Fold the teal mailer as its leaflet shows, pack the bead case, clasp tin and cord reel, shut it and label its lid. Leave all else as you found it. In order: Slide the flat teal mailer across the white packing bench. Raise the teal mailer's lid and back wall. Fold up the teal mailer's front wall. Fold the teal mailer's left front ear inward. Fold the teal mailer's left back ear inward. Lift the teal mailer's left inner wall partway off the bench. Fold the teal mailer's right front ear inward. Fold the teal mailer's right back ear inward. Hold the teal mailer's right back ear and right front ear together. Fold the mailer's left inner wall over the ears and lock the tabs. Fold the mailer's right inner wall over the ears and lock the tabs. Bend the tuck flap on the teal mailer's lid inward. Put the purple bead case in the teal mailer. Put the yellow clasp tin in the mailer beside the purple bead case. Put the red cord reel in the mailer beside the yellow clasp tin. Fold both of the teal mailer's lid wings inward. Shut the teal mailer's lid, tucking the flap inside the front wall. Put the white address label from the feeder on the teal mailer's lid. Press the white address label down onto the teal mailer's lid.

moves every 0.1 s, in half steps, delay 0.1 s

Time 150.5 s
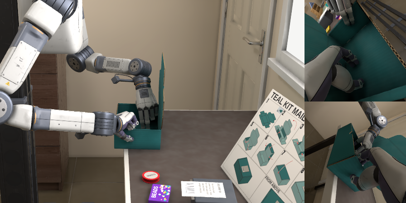C521 R486671610548580536497460592013t513537622i523564625m506565625r490543556l478542551e397619536 L497678653515599499487503599039t515480624i523426626m506426626r490460566l479461559e426635727

R502502508482500500500t504507498i499496498m500492496 L499516503i501500500
R502504508483500502500t499502500i500501501m501502501
R501504511483500502500t499499500i500504501m500505501
R502506513485500501500 Lt500503500
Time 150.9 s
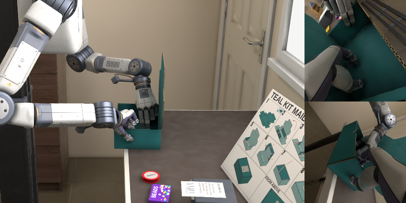C521 R486671611549583526497472596015t514534623i523564624m506563624r490543556l478542551e398620536 L497678653515599499487503599039t515480624i524426626m506426626r490460566l479461559e426635727

R503506514484500499500
R502504513485500501500t501500499i500502499m500503500
R504502512491500504500t502493500i500508499m500507500r500499502l500499501 Li500499500
R504498509499498507500t503491501i500509500r500498506l501498505
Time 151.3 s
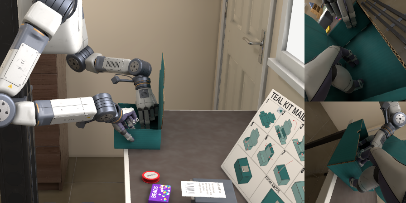C521 R486671613549585516497484599025t512529623i523569625m506568625r490543556l478542551e397622540 L497678653515599499487503599040t515481624i524426625m506426626r490460566l479461559e426635727

R504498507501498506500t503493501m500502500r500499505l500499504
R501500502499500503500t503495501i501502500l500499503
R501506497496500497500t501505500i501499500m500498499r500499505l501499505
R500508496493500495500t501511499i500495500m500496499r500499503l501499503 Lt501503501
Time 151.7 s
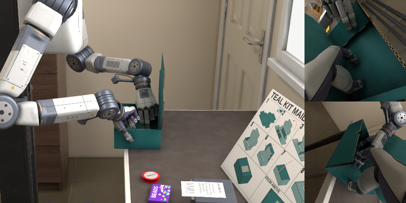C521 R486671614547587515497485599042t516519624i523578625m506573625r490541561l478540555e398623541 L497678653515599499487503599040t515480624i524426625m506426626r490460566l479461559e426635727

R499510494493500495500t500509499i500496500m500498499r500500501l501500501
R502508495492500497500t500506499m500498500
R501506493494500501500t501506499i500496500m500497500r500500498l500501498
R504502494496500500500t501505499i500494499m500495499r500500498 Lt501504502
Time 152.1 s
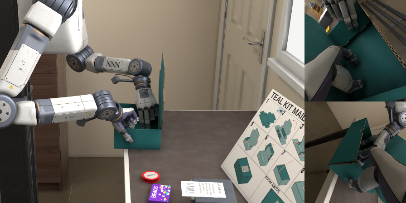C521 R486672612550586511497489599032t515527624i524576625m506571625r490541564l479539558e397623542 L497678653515599499487503599039t515480624i524426625m506426626r490460566l479461559e426635727

R503502492t501506499i499493499m500494499
R503500492498500501500t500506499i499493499m500493498r500500499l501500499
R502500495491500500500t500506499i499494499m500493498r500500499
R502502499478500500500t500506499i500494499m499493498l500500499 Lt500505500
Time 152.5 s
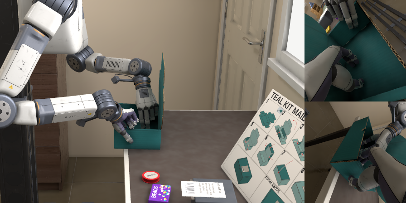C521 R486672611549586509497491600023t516532623i523571625m506568625r490541562l478540556e397623541 L497678653515599499487503599039t515480625i524425625m506426626r490460566l479461559e426635727

R504504503473500500500t501508498i500494499r500501498l500500499
Rt501509497i500494499m500494498
Rt501511497i500494499m500494499
Rt500512496i499493499m500493498l500500499 Lt501506501
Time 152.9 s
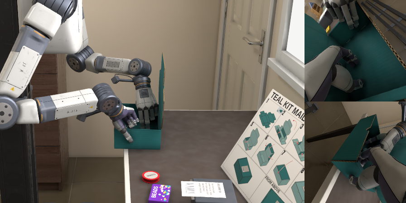C521 R486672611550587497497505600017t516535623i523569624m506566624r490541560l478540555e397626546 L497678653515599499487503599039t515480624i524425625m506426626r490460566l479461559e426635727

Rt500513496m500492498r500500499
Rt500514495i499492498
R503504496504500500500t501515494i500491498m500491497l501501499 Lt501506500
R502502495516500501500t501516494r500501499
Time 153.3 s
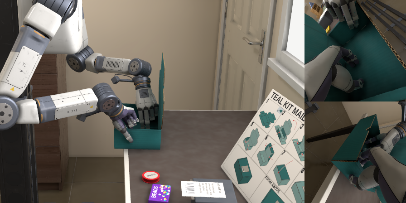C521 R486672611550587498496505600017t516535623i523568625m506566624r490542559l478540554e397626546 L497678653515599499487503599040t515480625i524425625m506426626r490460566l479461559e426635727

R503500492523500502500t501517494i499491498m500490497
R503498492528500502500t501519493i499489497m499488496r500501499l500500499
R504496494530502501500t501519492i498487497m499487495r500500499
R502494495530502501500t502520492i498486496m499485494 Lt501505501
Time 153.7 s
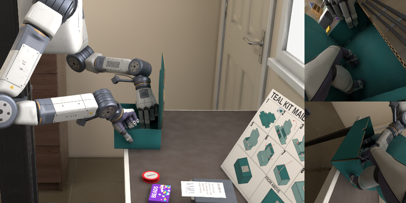C521 R486672610549587510496491599015t516537622i523568625m507566625r490542558l479541553e398622539 L497678653515599499488503599040t515481624i524426625m506426626r490460566l479461559e426635727

R502494495530500501500e509476464
R502494495530500501500t504522490i499487496m499484493r500501499l500501499
R504494494530502501500
R502494495530502501500t504522490m499484493r500501498 Lt501504501
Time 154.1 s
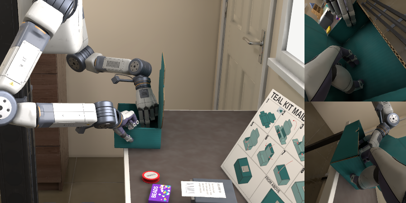C521 R486672610548583527497471596009t515539622i523564624m506564625r490542557l478541552e400618532 L497678653515599498488504599040t515482624i524426625m506426626r490460566l479461559e426635727

R503494496524500499500
Rm499484493
Li500498501
Lt500503501
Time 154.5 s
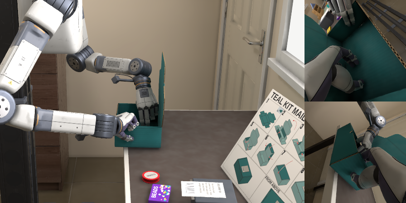C521 R486671609548578539497457590005t514542621i523560623m506563625r490543556l478542551e399617532 L497678653515599497488504599040t515482624i524427625m506426626r490460566l479461559e426635727

Li500498501
R501496502500500500500t505517493i499494499m499486493l500500499
R500500504487500500500t504513495i499497499m500488494
R501504506473500500500t504510497i500499500m500490495 Li501497501
R501504506466500499500t504508498i500501500m500491496 Li501497500
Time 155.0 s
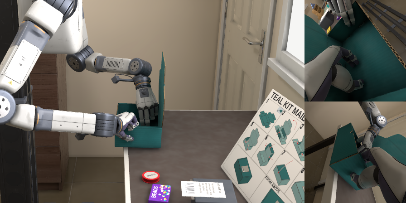C521 R486671610548580536497461592005t514541622i523560624m506562625r490543556l478542551e400617531 L497678653515599498488504599040t515481625i523427626m506426626r490460566l479461559e426635727

R502506508466500499500t503507498m499492496
R501508506473500500500t502506498i500501500m499493496
R502512504482502500500t501505498i500499500m499495497 Li500501500
R500518500491500500500t501504499
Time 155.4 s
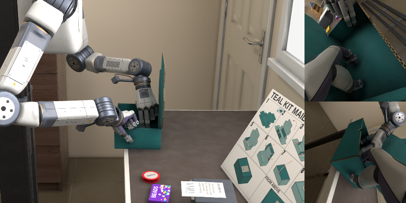C521 R486673610549585517496482598006t516540623i523561624m506560624r490543556l478542550e402618532 L497678653515599499487503599041t514481625i524424626m506426626r490460566l479461559e426635727

R502522499i500499500m500496498 Lt502503501i499502500
R501526497t502504499i500501500
R500532496t502505498i501500500m500496499 Lt502504500i500501500
R500536496t501505498m500497500
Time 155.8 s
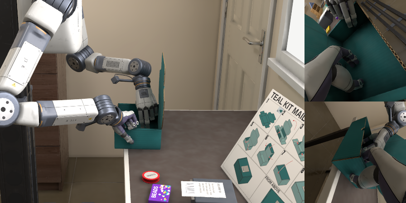C521 R487673610551585514496485599007t515539623i523561624m506560623r490544555l478542550e401619533 L497678653515599499487503599039t514480625i523425626m506426626r490460566l479461559e426635727

R499540494
R499540494496500506500t501505499i499500500
Lt503504501
hold
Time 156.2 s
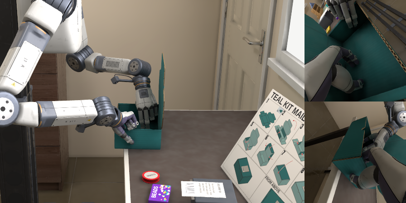C521 R487674610552584515496485599007t515539622i524561624m506560624r490544555l478542550e402619532 L497678653515599499487503599040t514480624i524426626m506426626r490460566l479461559e426635727

hold
R500530496t502512496i500497499m500494498r499499501l501500501 L499510503499502507500
R501520497t503521491i499492497m499490495 L499502503500502513500
R502510499t503522490i499492497m499489495 L501496502499500516500t504505501
R505502502t503522490i499492497m499489495 L504490503498500514500
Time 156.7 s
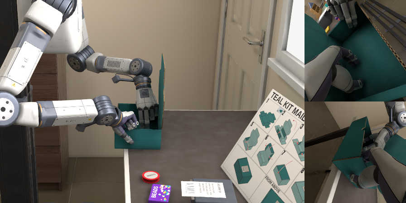C521 R487674610551585514496486599005t515539623i523559623m506560624r490544555l478542551e401619533 L497678653511599499488503599040t514481624i524426626m506426626r490460566l479461559e427635727

R518500505 L517490503499500512500t501501500e525500488
R533502504m500488495 L532496502499498512500t498497500
R555502502501498502500t502518492i499493498m500489495 L553500503500498509500
R568502502t502515494i499495498m499491496 L565500506500498504500
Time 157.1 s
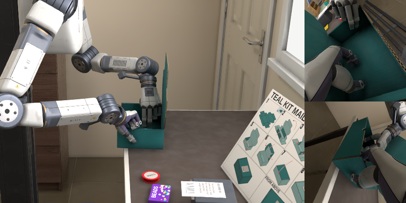C521 R490673611550586513497486599004t515540622i523559624m506560624r490543556l478542551e404621534 L499677654502600498487502599043t517484625i524426626m506426626r490460566l479461559e432635725

R578502504500496500500t502518493i499493498m499490496e568530516 L572500507500496500500
R574502506t503520491i499492497m499488495 L570502506500496500500
R574502506500496500500t503522490i499491497 L570502506
R573502504i499490496m499487494 L568500507500498500500
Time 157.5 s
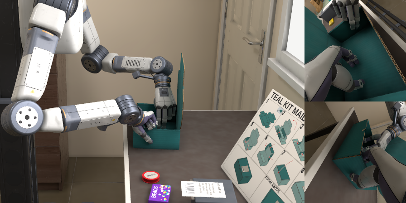C521 R506674612549586515494486599004t516541623i523560624m506560625r490543556l478542551e421628537 L515677655500600498485502599040t516481625i524426626m506426626r490460566l479461559e446633720

R571502503500498500500 L565500506500496500500
R560502504500498500500 L556502506
R544502503 L538502504501498493500
R528502502 L519502502501498484500
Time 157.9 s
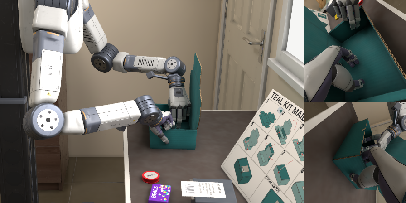C521 R519674613549586516492486599004t516540623i523559624m506560625r490543556l478542551e431629539 L526677656500600498483502599040t516481625i524426626m506426626r490460566l479461559e454631718

R512502501 L500502500501498475500
R504502500500500500500 L487504502502498468500i500499500
L482508500501498466500
L484510499501500466500t499501500i500498500m500498500
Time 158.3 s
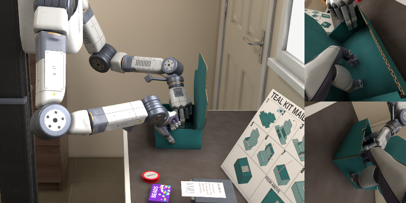C521 R522674613549586516492486599004t516540623i523559624m506560625r490543556l478542551e434630540 L528677657515599499482503598040t516481625i524426626m506426626r490460566l479461559e449632719

L488516499501500470500
Rt501515494i499494498m499490496r500500499l500500499 L490520498501500475500t500501499e454512498
Rt501514494m499491496 L496520500500498487500t500501499
Rt501515494m500490496 L498520501
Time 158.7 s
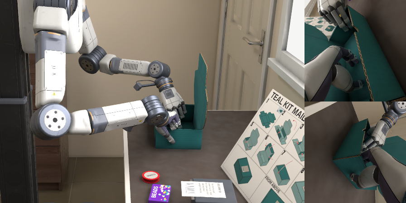C521 R522673613549586516492486599004t515540623i523559624m506560625r490543556l478542551e434630540 L527678656536593500483506598043t514482625i524424626m506424626r490460566l479461559e438635721

Rt502518493i499492498m500489495 L501518502501500502500t503500500
Rt502521491i499491497m500488494
Rt502519492i499492497m499489495 Li500498500
Rt501512495i499495498m499492496 Lt504499501
hold
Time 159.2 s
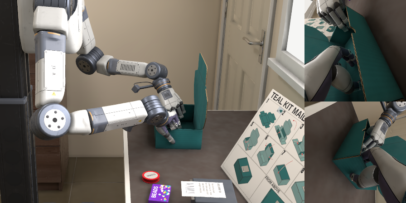C521 R522673613549586516492486599004t515540623i523559624m506560625r490543555l478542550e434630540 L526678656539592500483507598044t513483624i523425625m506424626r490460566l479461559e437635721

Rt500507498i500497499m500496498 Lt505499501
Rt500501500i500499500m501500500 Li501498501
Rt500498500i500502500m501502500 Lt506500501
R503498501t500498500i500502500m500502500
R504488507498504501500e496506511 Lt506499500
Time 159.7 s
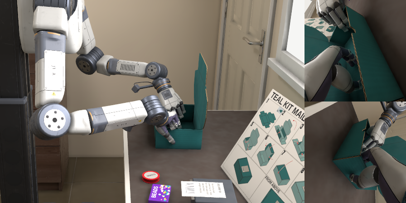C521 R522673613549586516492486599008t515538623i523561624m507562625r490543555l478542550e434630540 L526678656539592501483507598044t513483625i524425625m506424626r490460566l479461559e437635721

R506474513496508500500t500498500i500503500m500503500 Lt506499500i501497500
R505458515495508498500t500491500i500506500m500505500r500500503l500500502 Lt507499500
R505438515t500490500i500504501r500499504l500499503
R505426506500506504500t500490500i501504501m500504500r500498507l501498506
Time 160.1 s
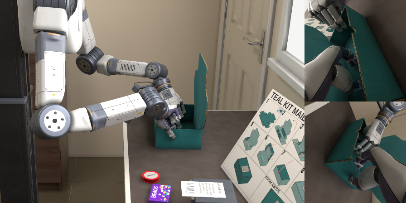C521 R522667615550586511496489599021t515530624i523566624m507566625r490543557l478542551e434631542 L527678656539592501483506598044t514483624i524424625m506424626r490460566l479461559e437635721

R507420496504512513500t500492500r500499504l501499503e521500503
R512424488511522522500t500497500m500502500r500501503 Lt507500500
R515430481517530530500t500501500i500501500r500500502l500500502 Li500497500
R518436473517536534500
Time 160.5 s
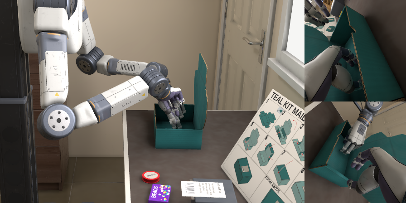C521 R523651614542590511508485598032t515522624i524568625m507569625r490542562l478540555e438631542 L527678656539592501483506598044t514483624i524424625m506424626r490460566l479461559e437635721

R517438471518538536500r500500502 Lt508499501i500497501
R518438473519538535500r500500502l501500502
R520440477521538534500e530504516
R523440480522536531500r500499501e532504520
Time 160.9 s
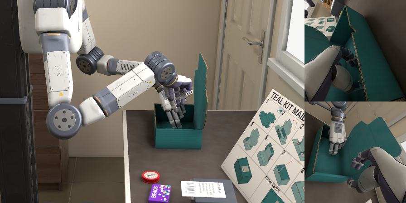C521 R526638609522596515538478590030t515524624i524569625m507569625r490542565l478540558e443631544 L527678656539592501483506598044t514482624i524423626m506424626r490460566l479461559e437635721

R525442483524538531500l500499501 Lt508500500i500498500
R526444489527538527500i500501500r500499501
R529444495528540526500 Lt508500500
R531446500530538521500
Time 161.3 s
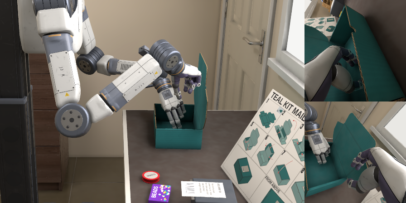C521 R530626606507596529565474571030t515524624i524569625m507569625r490540566l478539559e449632548 L527678656539592501483506598044t514483624i524423625m506424626r490460566l479461559e437635721

R534446506531538518500
R536450509532540515500m500501500
R537450511532540515500e519512553
R536452514534540515500
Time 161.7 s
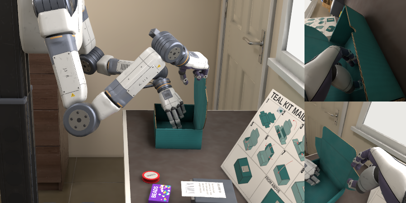C521 R536614608506588548585471543031t515524624i524570625m507570625r490540566l478539560e454633555 L527678656539592501483506598044t515483624i524423625m506424626r490460566l479461559e437635721

R536452514534540515500 Lt509500501
R536462523531538514500e515506544
R536480536526532512500e511502523
R533502548517522507500t500502500i500499500m500499500r500500499e504500503 Lt509500500i499500500
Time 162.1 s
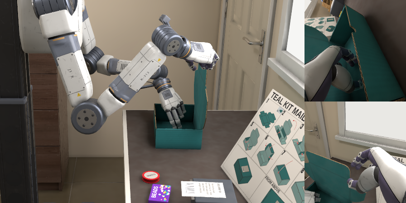C521 R543605612513576564596473512031t515524624i524570625m507570625r490540566l478539560e458635566 L527678656539592501483506598044t515483625i524422626m506424626r490460566l479461559e437635721

R525522550508512503500t500507499i500496499m499497499r500500497l501501498e499500489
R517530543503504501500t500501500i500499500m500499500r500500499l501500500e496500491 Li500501500
R512532534t500505500i500497500m500498500r500500499l500500499
R511526526t500499500i500501500m500501500r500500502l500500501
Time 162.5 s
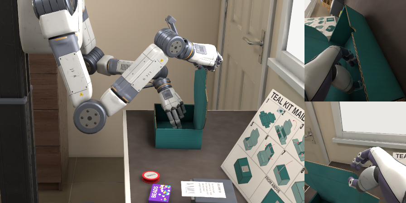C521 R547609623516572567597475503025t515528624i524568625m506568625r490540565l479539559e458635566 L527678656539592501483506598045t515483624i523423625m506424626r490460566l479461559e437635721

R509524522t500505499i500498499m500498499r500501500l500500499
R506518517t500502501i500496501m500496501r500500501l500500501 Li501501500
Ri500497501m500497501 Li501502500
Rt500502501i500497501m500497501
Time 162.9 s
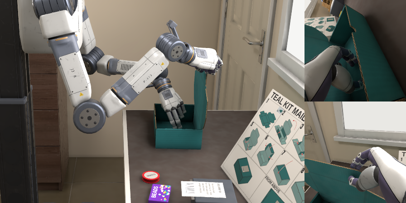C521 R548612626516572567597475503020t515531624i524565626m506566625r490541565l478539559e457636568 L527678656539592501483506598045t515483624i524423626m506424626r490460566l479461559e437635721

Rt500504500i500494500m500495500 Li500502500
Rt500505500i500494500m500495500
Rt500505500i500493500m500495500 Li500502500
Rt500505500i500493500m500495500
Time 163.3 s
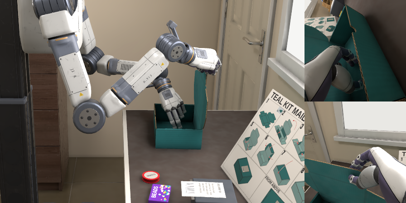C521 R548612626516572567597475503010t515535625i524559626m506561625r490540566l478539560e457636568 L527678656539592501483506598045t515483624i524423626m506424626r490460566l479461559e437635721

Rt500505500i500493500m500495500 Lt508499501
Rt500505500i500494499m500494500
Rt500500499i499498499m500494500 Li500502500
Rt500507498i499494498m500498499 Lt508498500
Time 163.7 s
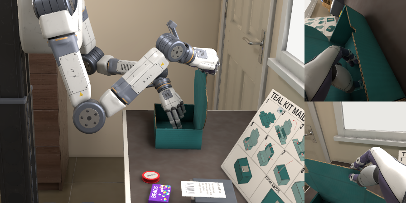C521 R548612626516572567597475503002t515537625i525554627m506554626r490540566l478539560e457636568 L527678656539592501483506598044t515483625i524424626m506424626r490460566l479461559e437635721

Rt501515495i497490497m499497497r500500498l501500498
R503502501t502523491i497487495m499494495r500500497
Rt502524490i496485494m499493496l501501497
Rr500500497
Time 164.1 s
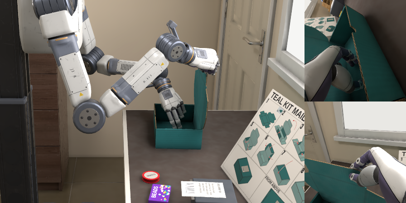C521 R548612626516572567597475503000t516539625i526553626m506551624r490540563l479540557e457636568 L527678656539592501483506598044t515483625i524424626m506424626r490460566l479461559e437635721

Rr500500497l501500498 Li500501499
Rr500500497l500500498
Rr500500497l500500498
Li500499501
R503502501501500497500r500501497l500501498
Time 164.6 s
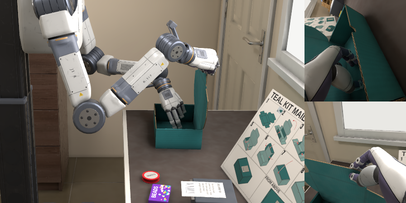C521 R548612626516572567597475503000t516539625i526553626m505551624r490540560l479540554e457636568 L527678656539592502483505598043t515482624i524425625m506424626r490460566l479461559e437635721

R498502501501500484500
R494502501500498473500 Li500498500
R487506500500498464500i494485494m500495497r500501499l500501498
R482508500502500463500 Li500497500
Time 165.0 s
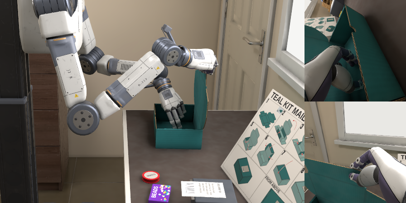C521 R547612626524569568593464504000t516539625i526553626m505551624r490541557l478541552e452637567 L527678656539592501483506598043t515482624i523425625m506424626r490460566l479461559e437635721

R478510500502500463500
R476512501500500464500t501522491i497483493r499501499
R473518500500500464500 Lt509500500
R473522500500500464500
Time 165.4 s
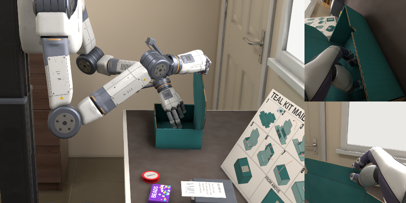C521 R543613626542560568581441503000t516540624i524555627m506551624r490542556l478542551e439639564 L527678656539592501483506598044t515482624i523423625m506424626r490460566l479461559e437635721

R473528500501500466500
R476534501500500469500 Li501499500
R479540502499500471500
R483546502498500474500t498520492i495481493
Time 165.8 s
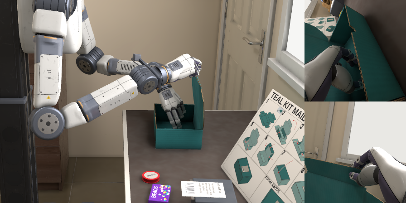C521 R537615625555547569564423502000t517542624i525556627m506553624r490542556l478542551e428637555 L527678656539592501483506598044t515482624i524423625m506424626r490460566l479461559e437635721

R487550502500498478500
R494554501499498480500t498518492i494480492m500491496
R501552502499500485500i494484493
R507548501499500489500t500516494i495489496m499493497
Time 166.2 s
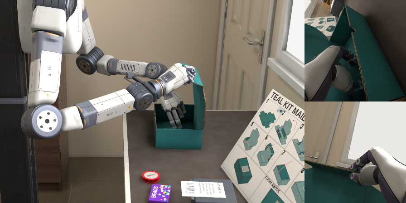C521 R534622625562537569550413501000t515540625i527551626m507554625r490542556l478542551e428631542 L527678656539592501483506598044t515483624i524423625m506424626r490460566l479461559e437635721

R507536501t501507498i498498499m499497499
R507526501496498502500t501500500i500502501m499499500 Lt509500501
Rt502497500i500504501m499499499 Li500500501
Rt502496500i501507501m499501499
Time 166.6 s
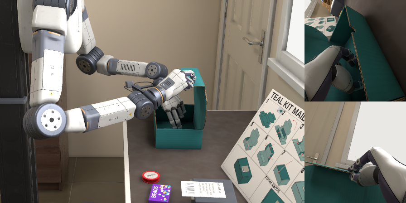C521 R534625625564533569545411501003t514539625i526553626m507559626r490542556l478542551e431629539 L527678656539592501483506598044t515482624i524423625m506424626r490460566l479461559e437635721

Rt501492499i499513499m499505498r500500503l500499504
Rt500494500i499512498m499506499r500499504l500499503
Ri499511497m500504499r500498507l501498506
R505508502t500497500i498509496m500503499l501499503
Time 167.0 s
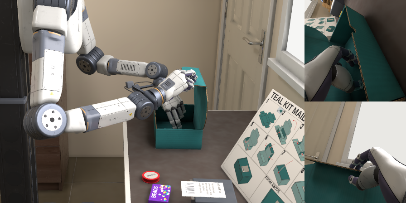C521 R534626625564534569546411501020t515532624i525565626m506568625r490542559l478541554e431629538 L527678656539592501483506598044t515483625i524424626m506424626r490460566l479461559e437635721

R505514502i498502499m500501499r500501503l500500503 Li500500499
R504520503t500496500i499499501m500502499r500500502l500500502 Lt508500500
R504524503i500496502r500500502
R504526503t500495500i501499501m499501500
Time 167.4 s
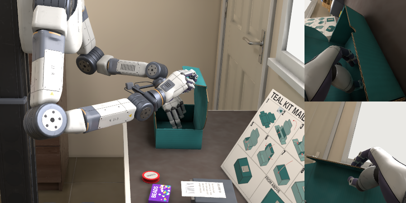C521 R534627625564534569546411501028t515529624i523570625m507574624r490541564l478540558e431629538 L527678656539592501483506598044t515483624i524424625m506424626r490460566l479461559e437635721

R506526504l501500501
R507524505t500495500i500502500m499502500r500499501
R511526504
R513528503t500495500i500503500m500501500 Li500500501
